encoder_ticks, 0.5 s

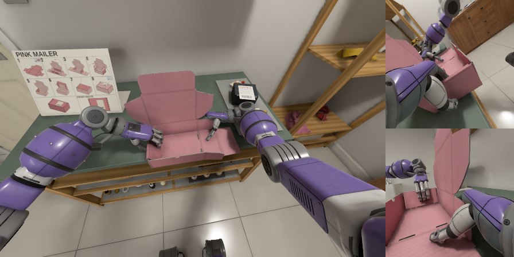R joints 68 15 -8 39 90 -88 -59, 540 -105 770, -36 66 -66, 62 70 37, 82, tips 34 3 125, 19 101 125, 4 97 125, -12 94 122. L joints 63 39 -41 91 89 -72 -63, 479 116 788, 0 -14 -99, -2 99 -14, 39, tips 16 -23 123, 21 -77 125, 4 -77 125, -12 -90 122. Torso joints 395. Base. Head -9 52. Camera 172 -11 1268, 61 -9 -78, -15 -99 0
2821,2220,1953,2487,3068,1048,1381,82,34,3,125,19,101,125,4,97,125,-12,94,122,2767,2497,1582,3078,3064,1231,1332,39,16,-23,123,21,-77,125,4,-77,125,-12,-90,122,395,0,0,2048,1951,2636

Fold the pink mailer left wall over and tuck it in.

2814,2217,1956,2480,3070,1051,1353,88,15,-5,124,21,98,126,4,98,125,-12,94,122,2761,2499,1590,3075,3075,1234,1318,20,16,-34,122,21,-66,124,4,-70,124,-12,-87,122,395,0,0,2048,1951,2636
